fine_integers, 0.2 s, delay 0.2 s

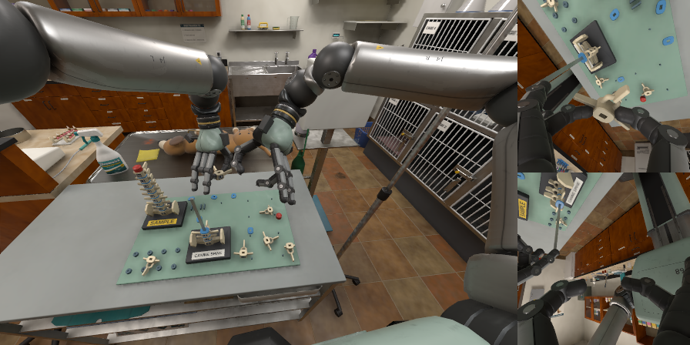R 414 -44 366, -47 60 -64, -79 -61 1, 42, tips 0 -31 129, 23 102 129, 0 29 130, -23 102 129. L 539 32 275, -31 -2 -95, 76 -61 -24, 25, tips 0 23 129, 23 -78 145, 0 -20 130, -23 -80 144. Base. Camera 138 -18 636, 73 -13 -67, -18 -98 0
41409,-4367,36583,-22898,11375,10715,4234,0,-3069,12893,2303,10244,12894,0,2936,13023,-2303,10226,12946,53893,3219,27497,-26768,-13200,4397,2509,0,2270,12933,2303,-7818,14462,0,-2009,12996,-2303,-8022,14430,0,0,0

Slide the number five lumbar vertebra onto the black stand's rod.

41402,-4280,36585,-22908,11406,10696,4260,0,-3076,12901,2303,10246,12891,0,2940,13014,-2303,10243,12931,46917,9556,31510,-28161,-8221,3760,1026,0,1697,12690,2303,-7866,14449,0,-1207,12695,-2303,-7867,14508,3,1,-3
